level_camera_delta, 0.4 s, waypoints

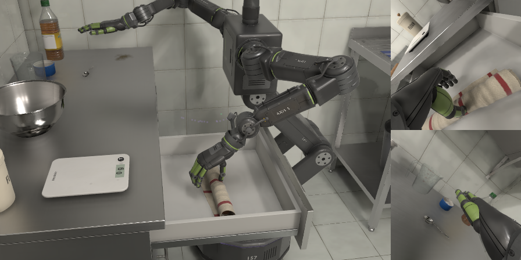R -410 540 1637, -46 88 -3, -88 -47 -9, 29, tips 56 104 74, 27 143 97, 4 153 102, -18 145 97, -40 123 85. L 37 758 974, -2 100 -1, 98 2 17, 61, tips 15 -8 124, 21 -84 125, 4 -84 125, -12 -85 121, -28 -87 109. Base. Camera 1572, 0 51 86, 100 1 0

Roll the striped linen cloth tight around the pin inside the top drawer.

R500500500500500500501t500500500i500500500m500500500r500501500l500500500 L482499497500500500499t500498499 B500500500
